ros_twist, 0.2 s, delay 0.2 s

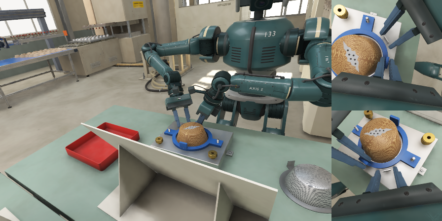R 417 -206 48, 41 41 -82, 71 -71 0, 36. L 410 -137 59, -1 -43 -90, -100 0 1, 14. Base. Camera 1038 129 478, -74 -50 -45, -51 85 -11

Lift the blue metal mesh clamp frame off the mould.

right_twist: {linear: {x: 0.000, y: 0.000, z: 0.000}, angular: {x: 0.00, y: 0.00, z: 0.00}}
right_gripper: {position: 0.000}
left_twist: {linear: {x: -0.001, y: 0.001, z: -0.001}, angular: {x: 0.01, y: -0.04, z: 0.03}}
left_gripper: {position: 0.000}
cmd_vel: {linear: {x: 0.000, y: 0.000}, angular: {z: 0.00}}
